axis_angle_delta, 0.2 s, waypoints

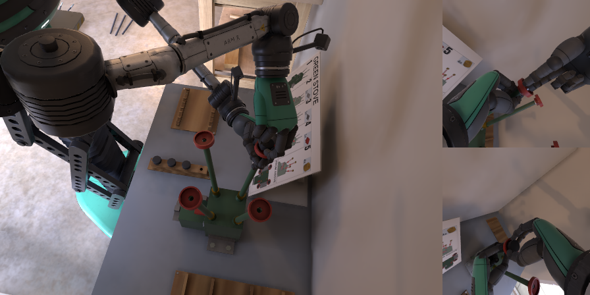R 565 -143 397, -14 -15 -98, 44 -90 7, 24, tips 19 28 125, 24 66 125, 6 67 125, -10 43 56, -22 42 51. L 554 -168 345, 1 -99 13, -99 1 14, 0, tips 16 -47 121, 24 -52 126, 5 -42 121, -10 -43 56, -22 -42 51. Base. Camera 511 -445 883, -7 49 -87, 99 17 2

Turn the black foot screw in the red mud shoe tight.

right position: -0.2 0.3 0.2; rotation: 0.15 0.14 0.98 24.5; gripper: 2.6; thumb: -0.1 -0.1 0.0; index: 0.0 0.2 0.0; middle: 0.0 0.1 0.0; ring: 0.0 0.0 0.0; little: 0.0 0.0 0.0
left position: 0.2 1.2 -0.3; rotation: 0.19 0.18 0.97 0.6; thumb: 0.5 -3.2 -2.1; index: -0.7 2.2 -1.1; middle: -0.1 1.1 -0.7; ring: 0.0 0.0 0.0; little: 0.0 0.0 0.0
base: 0.0 0.0 0.0
